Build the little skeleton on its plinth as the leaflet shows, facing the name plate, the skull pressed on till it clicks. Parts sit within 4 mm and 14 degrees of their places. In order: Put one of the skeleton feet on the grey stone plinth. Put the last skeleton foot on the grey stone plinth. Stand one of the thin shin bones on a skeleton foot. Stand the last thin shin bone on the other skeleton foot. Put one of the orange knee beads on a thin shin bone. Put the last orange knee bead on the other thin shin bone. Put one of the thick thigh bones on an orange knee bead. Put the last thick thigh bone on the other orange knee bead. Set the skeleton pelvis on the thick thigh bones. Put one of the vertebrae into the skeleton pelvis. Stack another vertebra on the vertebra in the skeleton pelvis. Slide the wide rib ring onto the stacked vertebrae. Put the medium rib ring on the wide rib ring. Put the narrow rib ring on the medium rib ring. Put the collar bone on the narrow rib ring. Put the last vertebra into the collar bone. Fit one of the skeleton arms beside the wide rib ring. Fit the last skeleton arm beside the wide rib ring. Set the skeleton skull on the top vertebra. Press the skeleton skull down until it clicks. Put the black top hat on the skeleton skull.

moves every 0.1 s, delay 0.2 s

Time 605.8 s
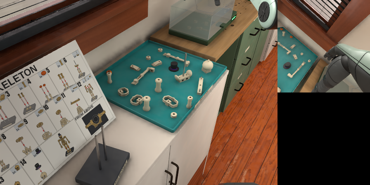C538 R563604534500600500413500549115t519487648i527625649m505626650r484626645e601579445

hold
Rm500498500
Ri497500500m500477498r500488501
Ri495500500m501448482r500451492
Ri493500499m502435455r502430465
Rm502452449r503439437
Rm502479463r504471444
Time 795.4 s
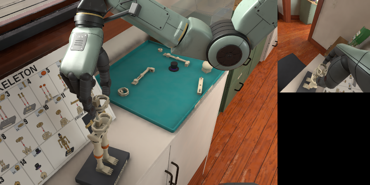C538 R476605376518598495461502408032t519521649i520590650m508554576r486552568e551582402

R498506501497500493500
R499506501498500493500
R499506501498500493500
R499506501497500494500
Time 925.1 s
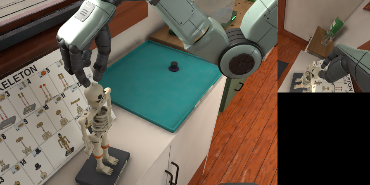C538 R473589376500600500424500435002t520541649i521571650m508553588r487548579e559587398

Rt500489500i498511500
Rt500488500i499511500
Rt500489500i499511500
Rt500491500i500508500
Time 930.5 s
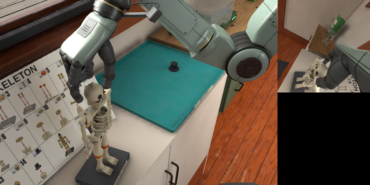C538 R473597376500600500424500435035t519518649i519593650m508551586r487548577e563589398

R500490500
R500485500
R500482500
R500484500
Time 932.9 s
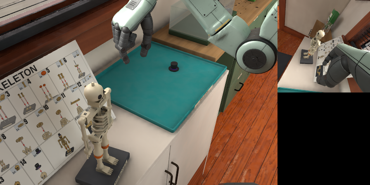C538 R499605428502600495420499440025t519526649i520586650m508553590r487548579e581594414

R522522544500501498500
R522522544500501499500
R522522544500502499500
R522522544500502499500
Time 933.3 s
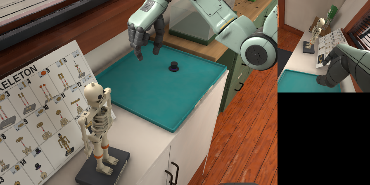C538 R509615448503600493419499441025t519526649i520586650m508553590r487548579e585594420

R521523544500502499500
R521523544500502498500
R521524543500501498500
R521524543500501499500
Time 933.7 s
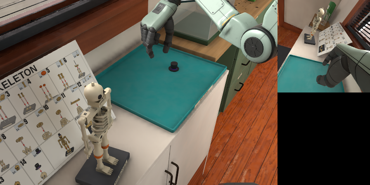C538 R519626468504600492417499444025t519526649i520586650m508553590r487548579e586592427

R521524543500502499500
R521524543500502499500
R521525542500502499500
R519524539
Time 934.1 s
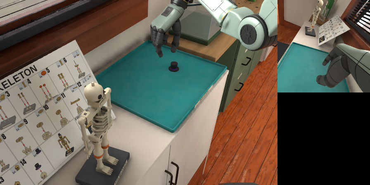C538 R528637487505599489416499446025t519526649i520586650m508553590r487548579e586587439

R517523536500501499500
R515522531500501499500
R513521527501501499500
R509518520501501499500
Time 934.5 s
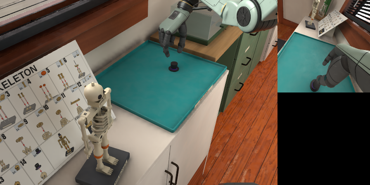C538 R536648504506599487415499448025t519526649i520586650m508553590r487548579e586579453

R505514512
R502508505
R501503501
hold
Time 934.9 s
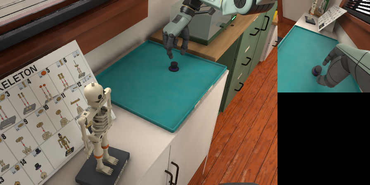C538 R540655511507599487414499449025t519526649i520586650m508553590r487548579e585573461

hold
hold
R497501496
R494503492500501500500
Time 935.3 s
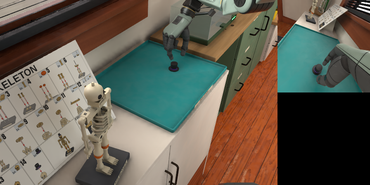C538 R540655511507599488414500449025t519526649i520586650m508553590r487548579e585574461

R493508489
R493512489
R495514493
R498514499
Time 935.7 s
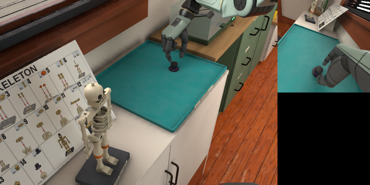C538 R538658508507599488414500449025t519526649i520586650m508553590r487548579e585576457

R500511500
R501508500
R500504500
hold
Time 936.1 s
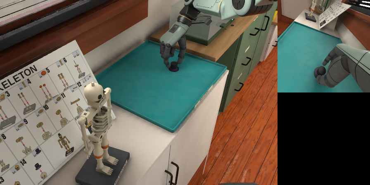C538 R537663507507599488414500449025t519526649i520586650m508553590r487548579e584574459

hold
hold
Rt500504500i500497500
Rt500506500i500495500
hold
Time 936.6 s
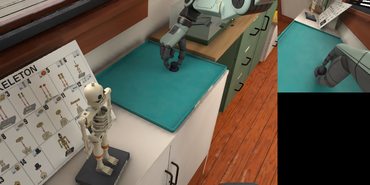C538 R537664507507599488414500449024t520526649i520586650m508553590r487548579e584574459

Rt500505500i501495500
Rt500505500i501495500
Rt500505500i501495500
Rt500500499i500499500
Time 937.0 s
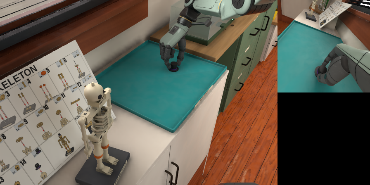C538 R537664507507599488414500449014t520533649i521580650m508553590r487548579e584574459

Rt500504499i500496499m500500499r500500499
Rt501508498i501492498m500499496r500500496
hold
R500497500i501492498m500500496r500500496
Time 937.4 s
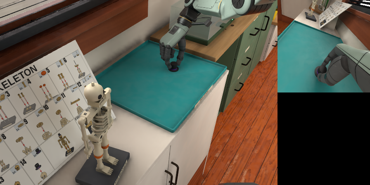C538 R537664507507599488414500449013t520534649i521579650m508553588r487548578e584574459

R500493500m500500496r500500497
R500488500m500500496r500500497
R500484500m500500496r500500497
R501484499m500500496r500501497
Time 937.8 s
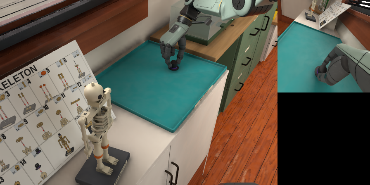C538 R537661507507599488414500449012t520534649i521578650m508552583r487549574e584576458

R500487499
R500493500m500500496r500501497
R500497500
hold
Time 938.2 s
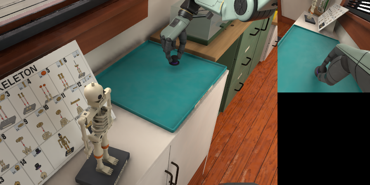C538 R537655507507599488414500449012t520534649i521578650m508552579r487550570e585578455

Rm500502498r500501498
hold
R499497499
R498491496500502500500
R495484489500504500500
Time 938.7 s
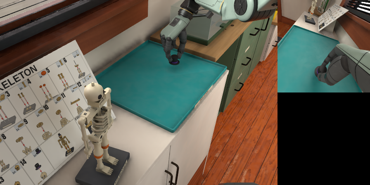C538 R537655507507599488414500449013t520534649i521578650m508554575r487551567e585578455

R491479482500506500500
R488476475500507500500
R486475470500508500500
R484475468500508500500
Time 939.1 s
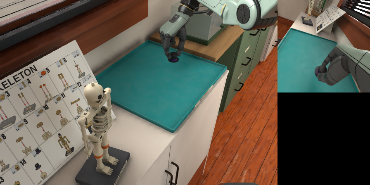C538 R534647501506599488410500456013t520534649i521578650m508554575r487551567e587585444

R482473464499509500500
R481471460499510500500
R480471458499510500500
R479472458499511501500
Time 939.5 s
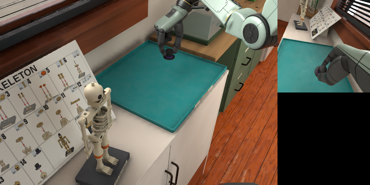C538 R527635486505599488405501468013t520534649i521578650m508554575r487551567e590592429

R479473458500511501500
R479473458500510500500
R479473457499510500500
R479474457499510501500
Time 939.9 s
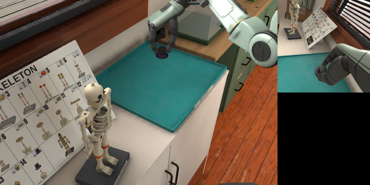C538 R518623467503599488401501484013t520534649i521578650m508554575r487551567e592596417

R479474457499510501500
R479474458499511500500
R480475457500511500500
R479476457500510501500
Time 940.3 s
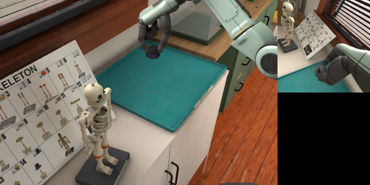C538 R509611448501599488400500500013t520534649i521578650m508554575r487551567e593597409

R479476457499510501500
R479476457499510500500
R479476457500510500500
R478476456500510501500
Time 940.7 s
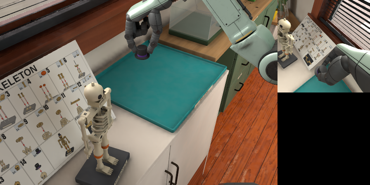C538 R500600429498599488401500516013t520534649i521578650m508554575r487551567e590597405

R479477456499510501500
R479478456499510500500
R478479456500510500500
R478481456500509500500
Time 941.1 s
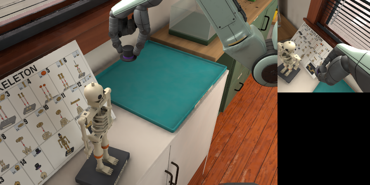C538 R490590409496599489405500532013t520534649i521578650m508554575r487551567e580595400

R481485461500508500500
R484490468500507500500
R489496477499505500500
R494501486499503500500
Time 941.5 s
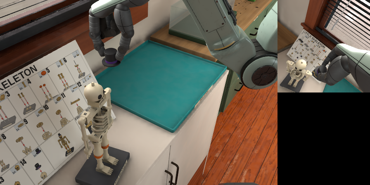C538 R481582391495599490411500545013t520534649i521578650m508554575r487551567e568591392

R497502494
R499501498
hold
hold
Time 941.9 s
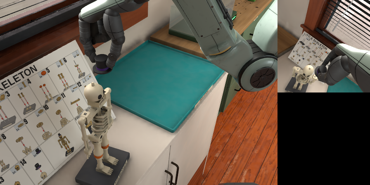C538 R479582386494599489413500549013t520534649i521578650m508554575r487551567e567590390

R497500495
R494500490500501501500
R492501485
R491502484
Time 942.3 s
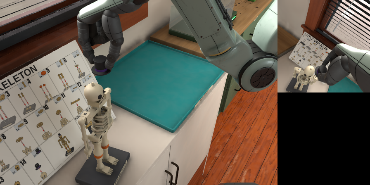C538 R477582383494599489413500549013t520534649i521578650m508554575r487551567e566590389

R493503487
R496503492499500501500
R498504495
R499504498
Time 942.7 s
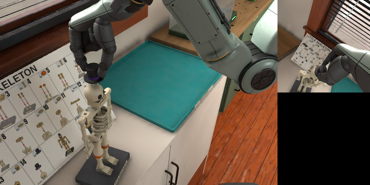C538 R474584377493599489413499549013t520534649i521578650m508554575r487551567e565589387

R499503499
R500504500
R500504500
R500504500
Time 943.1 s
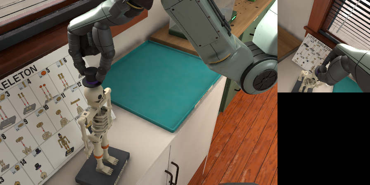C538 R474585377493599489413499549013t520534649i521578650m508554575r487551567e566590387

R500504500
R500504500
hold
hold
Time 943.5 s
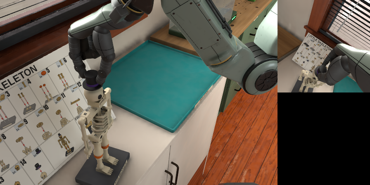C538 R474587377493599489413499549013t520534649i521578650m508554575r487551567e567590387

hold
Rt500504499i500496499
Rt499500500i500499500
Rt500499500i500501500
hold
Rt501499500i500501500
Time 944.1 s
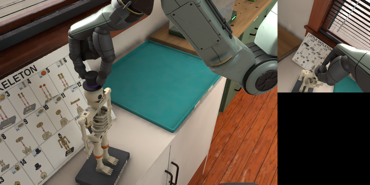C538 R474587377493599489413499549014t519533649i520579650m508554575r487551567e567590387

Ri500501500
Rt500495500i499505500m500500501r500500501
Rt500495500i499505500m500499506r500498506
Rm500499507r500499506
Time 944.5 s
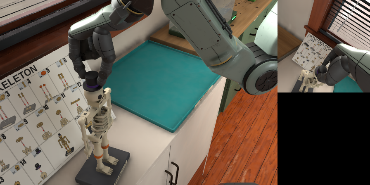C538 R474587377493599489413499549016t520532649i520580650m508554575r487551567e567590387

Rm500500507r500499507
Rm500500504r500499507
Rm499500503
R501498501m499500503
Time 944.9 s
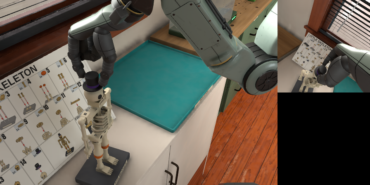C538 R474587377493599489413499549023t520527649i520585650m509553583r487549575e567590387

R501494501r500500502
R501491501m500500503
R500489501
R500489501m500500502
